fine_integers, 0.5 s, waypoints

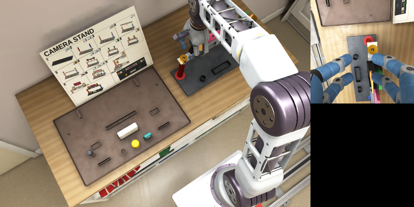R 774 -120 286, 0 0 -100, 100 -7 0, 31, tips 18 -24 147, 18 24 146, -18 24 146, -18 -24 147. Camera 418 272 1097, 29 -19 -94, -54 -84 0
77357,-12048,28584,-22944,-21448,-99,3123,1832,-2363,14683,1842,2360,14642,-1842,2367,14646,-1842,-2375,14693

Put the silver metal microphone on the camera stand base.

74269,6402,23606,-23669,-20508,-85,3114,1831,-2307,14680,1842,2306,14635,-1842,2331,14640,-1842,-2387,14687
